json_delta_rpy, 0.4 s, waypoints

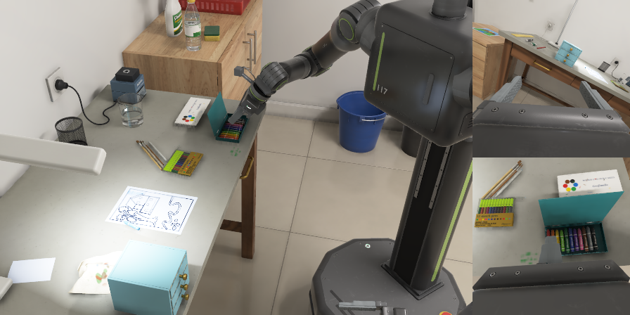R 352 -453 77, 42 -43 -80, -71 -70 0, 0. L 543 307 41, 80 -60 -7, -54 -77 35, 110. Camera 1029 705 926, -41 -69 -60, -86 51 -1

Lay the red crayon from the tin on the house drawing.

{"right": {"position": {"x": 0.0, "y": 0.8, "z": -4.1}}, "left": {"position": {"x": 0.7, "y": -0.3, "z": -4.3}}}
